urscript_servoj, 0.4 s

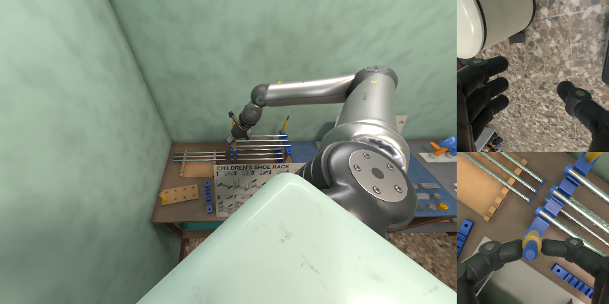R joints 99 82 -117 117 -55 -19 -150, 491 -430 1038, 38 -1 -93, -1 -100 1, 13, tips 0 -17 129, 23 96 135, 0 14 130, -23 98 133. L joints -7 12 -123 26 -12 -22 -108, -193 315 524, -32 25 -91, 50 -77 -39, 50, tips 0 34 145, 23 -33 147, 0 -33 147, -23 -33 147. Torso joints 895. Base. Head -41 52. Camera 108 -52 1615, 47 -41 -78, -66 -75 0
servoj([1.7352, 1.4285, -2.0343, 2.0341, -0.9611, -0.3288, -2.6227]) # right
rq_move(228) # right
set_thumb([0.000, -0.017, 0.129]) # right
set_index([0.023, 0.096, 0.135]) # right
set_middle([0.000, 0.014, 0.130]) # right
set_ring([-0.023, 0.098, 0.133]) # right
servoj([-0.1274, 0.2120, -2.1443, 0.4549, -0.2150, -0.3754, -1.8843]) # left
rq_move(154) # left
set_thumb([0.000, 0.034, 0.145]) # left
set_index([0.023, -0.033, 0.147]) # left
set_middle([0.000, -0.033, 0.147]) # left
set_ring([-0.023, -0.033, 0.147]) # left
set_torso([0.895])
set_base([0.000, 0.000, 0.0000])
set_head([-0.7217, 0.9006])

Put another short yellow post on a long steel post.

servoj([1.7640, 1.4296, -2.1024, 2.0349, -0.9201, -0.3406, -2.6338]) # right
rq_move(232) # right
set_thumb([0.000, -0.015, 0.128]) # right
set_index([0.023, 0.099, 0.132]) # right
set_middle([0.000, 0.013, 0.130]) # right
set_ring([-0.023, 0.097, 0.133]) # right
servoj([-0.1323, 0.2042, -2.1432, 0.4365, -0.2145, -0.3663, -1.8864]) # left
set_thumb([0.000, 0.035, 0.145]) # left
set_torso([0.896])
set_base([0.000, 0.000, -0.0003])
set_head([-0.7205, 0.9001])
